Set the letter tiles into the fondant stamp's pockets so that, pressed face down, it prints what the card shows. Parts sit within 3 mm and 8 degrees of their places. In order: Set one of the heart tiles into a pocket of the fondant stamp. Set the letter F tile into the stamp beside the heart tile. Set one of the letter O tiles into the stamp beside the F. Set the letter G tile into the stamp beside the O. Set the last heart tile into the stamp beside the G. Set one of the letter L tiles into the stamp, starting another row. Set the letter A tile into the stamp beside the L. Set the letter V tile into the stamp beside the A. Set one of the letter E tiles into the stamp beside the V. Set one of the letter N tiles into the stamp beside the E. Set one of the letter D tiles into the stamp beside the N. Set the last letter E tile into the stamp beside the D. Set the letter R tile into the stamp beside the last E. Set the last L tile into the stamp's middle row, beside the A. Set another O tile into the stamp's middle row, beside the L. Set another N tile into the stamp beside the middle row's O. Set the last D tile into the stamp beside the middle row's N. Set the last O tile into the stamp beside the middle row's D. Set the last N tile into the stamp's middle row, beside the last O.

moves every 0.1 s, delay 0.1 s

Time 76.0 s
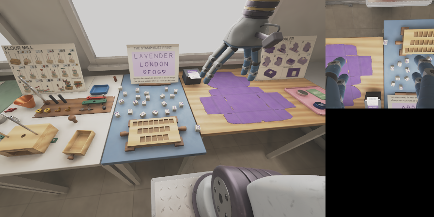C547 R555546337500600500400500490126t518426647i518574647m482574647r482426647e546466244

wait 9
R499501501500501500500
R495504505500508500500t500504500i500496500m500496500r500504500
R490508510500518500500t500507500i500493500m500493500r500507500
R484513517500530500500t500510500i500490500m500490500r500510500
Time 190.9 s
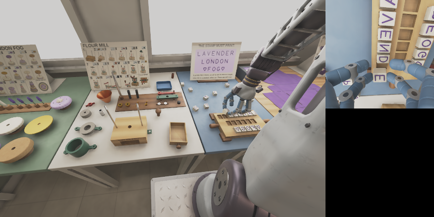C547 R592605350487598489515491402033t518475631i518524631m482520647r482479648e568475299

R501508498
R500506500
hold
hold
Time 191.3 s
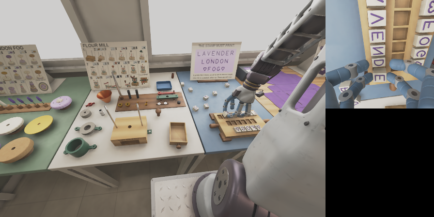C547 R592607348486598488509489401033t518475631i518524631m482520647r482479648e570476300

hold
R500502501500499499500
R500504501500498498500
R501504502
R502502502
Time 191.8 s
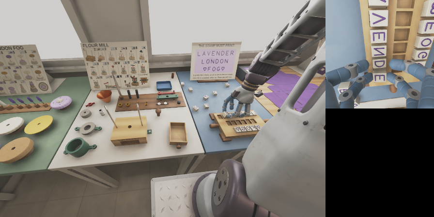C547 R592609349488598488511489401033t518475631i518524631m482520647r482479648e570476300

R501501501501500499500
R500502500503500497500
R498502498505500495500
R497502497507500493500
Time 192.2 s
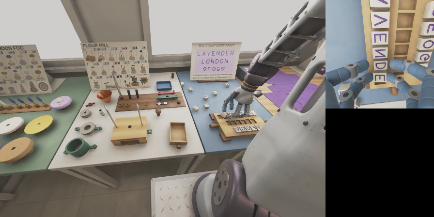C547 R592610349491599490511491401033t518475631i518524631m482520647r482480648e569476300

R497503497507500492500
R498504498505501494500
R499502499503500497500
R500500500
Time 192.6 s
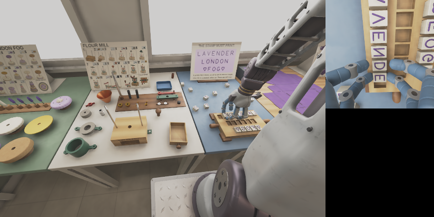C547 R592611348500600499510499400033t518475631i518524631m482520647r482480648e566474296

hold
Rm500495499
Rm500504500r500496500
hold
Rm500503499r500497499
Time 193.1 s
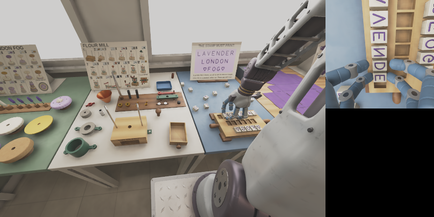C547 R592611348501600500510500401033t518475631i518524631m482521648r482479648e565473296

Rm500504500r500496500
Rm500504500r500496500
Rm500504500r500496500
hold
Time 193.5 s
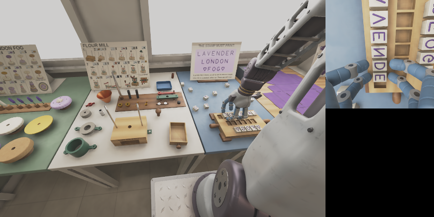C547 R592611348501600500510500401033t518475631i518524631m482525647r482475648e565473296

Rr500499499
hold
hold
R500491500
R501482500500499500500
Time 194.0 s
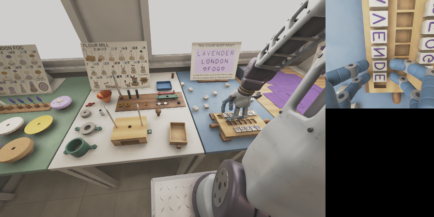C547 R592610348501600499510499401033t518475630i518524631m482527647r482473647e565473296

R507483501500491500500
R516491502500481500500
R526496503500469500500
R534499504499458500500
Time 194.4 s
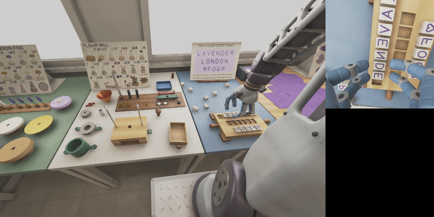C547 R597604349501600500530500405033t518475630i518524631m482527647r482473647e565472292

R538500504499451500500
R539500503500447500500
R539500501500446500500
R538500500500447500500
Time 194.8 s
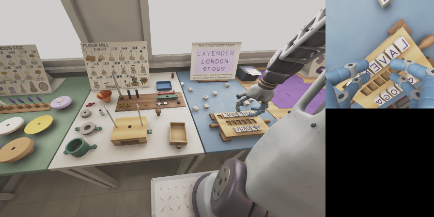C547 R613604350501600500587499450033t518475630i518524631m482528647r482473647e572475295

R537500499500447500500
R537500497500446500500
R537500495500446500500
R538500494500447500500
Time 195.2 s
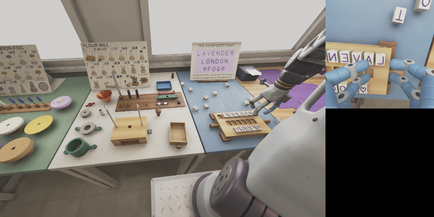C547 R629604349500600500596500528033t518475630i518524631m482528647r482473647e581478297

R539500492500447500500
R540501491500447500500
R537504491500451500500
R533507492500457499500
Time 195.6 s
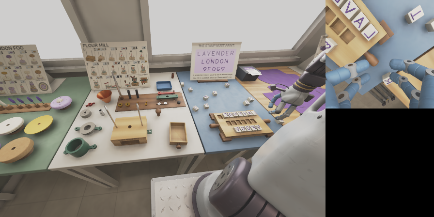C547 R647605345499600500547500588033t518475630i518524631m482528647r482473647e590482297

R525509494500468499500
R517509496500479500500
R508506498500490500500
R502502499
